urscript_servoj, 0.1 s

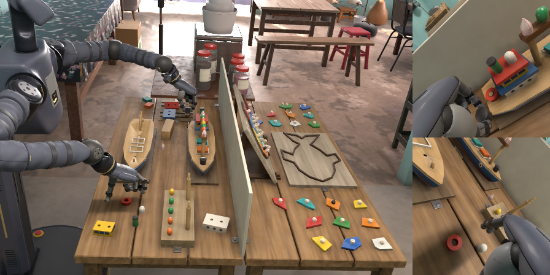R joints 54 96 -77 135 60 -37 26, 380 -319 68, 0 0 -100, 90 43 0, 96, tips 15 -12 123, 23 106 124, 6 106 125, -10 40 66, -22 39 60. L joints 77 48 -78 98 54 -67 50, 623 212 123, 1 0 -100, -100 7 -1, 6, tips 15 -33 124, 15 -63 125, 7 -45 63, -10 -41 57, -22 -41 51. Torso joints 653. Camera 467 -1463 914, 13 87 -48, 99 -11 6
servoj([0.9414, 1.6795, -1.3411, 2.3510, 1.0521, -0.6382, 0.4456]) # right
rq_move(0) # right
set_thumb([0.015, -0.012, 0.123]) # right
set_index([0.023, 0.106, 0.124]) # right
set_middle([0.006, 0.106, 0.125]) # right
set_ring([-0.010, 0.040, 0.066]) # right
set_little([-0.022, 0.039, 0.060]) # right
servoj([1.3400, 0.8334, -1.3654, 1.7106, 0.9368, -1.1738, 0.8692]) # left
rq_move(239) # left
set_thumb([0.015, -0.033, 0.124]) # left
set_index([0.015, -0.063, 0.125]) # left
set_middle([0.007, -0.045, 0.063]) # left
set_ring([-0.010, -0.041, 0.057]) # left
set_little([-0.022, -0.041, 0.051]) # left
set_torso([0.653])

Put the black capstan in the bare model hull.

servoj([0.9410, 1.6794, -1.3415, 2.3504, 1.0516, -0.6373, 0.4456]) # right
servoj([1.3283, 0.7864, -1.3681, 1.8291, 0.8693, -1.2684, 1.0111]) # left
rq_move(255) # left
set_thumb([0.016, -0.046, 0.120]) # left
set_index([0.017, -0.049, 0.121]) # left
set_middle([0.007, -0.045, 0.062]) # left
set_ring([-0.010, -0.042, 0.057]) # left
set_little([-0.022, -0.042, 0.051]) # left
